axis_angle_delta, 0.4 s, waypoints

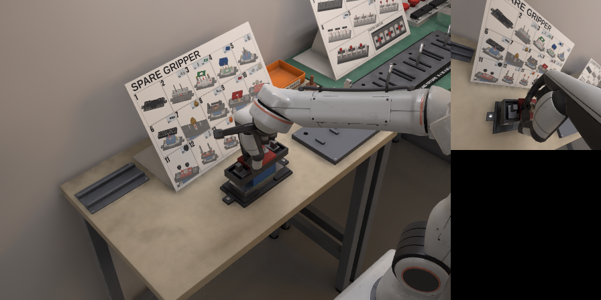R 503 87 93, 1 0 -100, 88 -48 1, 10, tips 21 44 155, 26 86 156, 9 64 89, -15 61 80, -31 59 73. Base. Camera -169 690 942, 58 -46 -67, -65 -76 -4

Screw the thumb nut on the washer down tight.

position: 0.0 0.0 -0.1; rotation: -0.15 0.37 -0.92 0.3; gripper: 1.9; thumb: 0.1 -0.8 0.0; index: -0.2 0.8 0.0; middle: 0.0 -0.1 0.6; ring: 0.0 -0.1 0.4; little: 0.0 -0.1 0.3
base: 0.0 0.0 0.0
